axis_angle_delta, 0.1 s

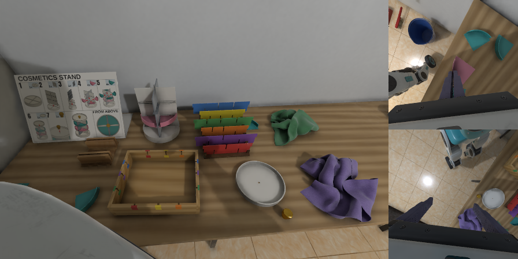R 310 -291 344, 0 0 -100, 58 81 0, 128. L 56 537 103, 0 0 -100, 36 93 0, 4. Base. Camera 143 38 583, 64 33 -69, 46 -89 0

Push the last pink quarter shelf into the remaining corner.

right position: 0.0 0.0 0.0
left position: 0.0 0.0 2.3; rotation: -0.95 -0.27 -0.14 0.2; gripper: 0.0
base: 0.0 0.0 0.0
